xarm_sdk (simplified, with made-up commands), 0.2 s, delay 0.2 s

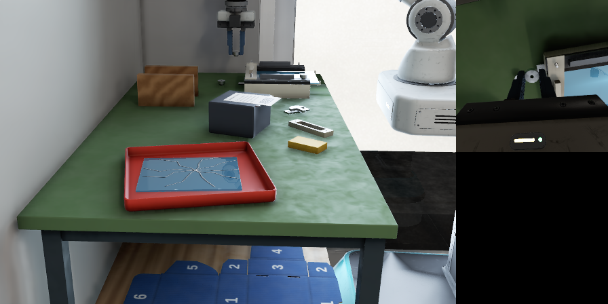R 586 -233 99, 0 0 -100, -100 2 0, 24. Base. Camera 435 1506 402, 9 -93 -34, -99 -10 0
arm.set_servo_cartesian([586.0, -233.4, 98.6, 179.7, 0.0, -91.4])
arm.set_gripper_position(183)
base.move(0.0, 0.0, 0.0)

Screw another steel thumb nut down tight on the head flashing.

arm.set_servo_cartesian([537.9, -234.3, 95.1, 179.8, 0.0, -49.4])
arm.set_gripper_position(133)
base.move(0.1, 0.0, 0.0)
